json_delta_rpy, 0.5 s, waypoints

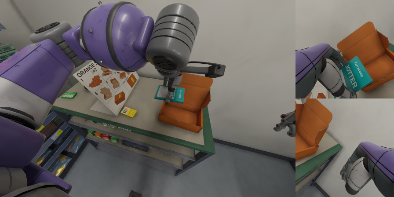R 416 -330 1087, 19 7 -98, 92 33 21, 0, tips 21 44 80, 17 48 125, 6 43 75, -10 40 66. L 409 41 1150, 4 2 -100, -100 -2 -4, 69, tips 14 1 124, 21 -83 125, 5 -83 125, -13 -78 121. Base. Head 20 46. Camera 123 27 1392, 65 24 -72, 34 -94 0

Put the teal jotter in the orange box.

{"right": {"position": {"x": 0.1, "y": 1.1, "z": 0.5}, "thumb": {"thumb_x": 0.0, "thumb_y": 0.1, "thumb_z": 0.0}, "index": {"index_x": -0.1, "index_y": -0.8, "index_z": 0.1}, "middle": {"middle_x": 0.0, "middle_y": 0.0, "middle_z": -0.1}, "ring": {"ring_x": 0.0, "ring_y": 0.0, "ring_z": -0.1}}, "left": {"position": {"x": 28.9, "y": -58.8, "z": -134.4}, "rotation": {"roll": -1.1, "pitch": 2.3, "yaw": -1.9}, "grip": 0.56, "thumb": {"thumb_x": 1.1, "thumb_y": -21.8, "thumb_z": 0.7}, "index": {"index_x": 0.0, "index_y": 11.8, "index_z": -1.1}, "middle": {"middle_x": -0.5, "middle_y": 6.7, "middle_z": -1.6}, "ring": {"ring_x": 0.0, "ring_y": 0.9, "ring_z": -0.1}}, "base": {"forward": -0.1, "left": 0.2, "turn_left": 0.0}}
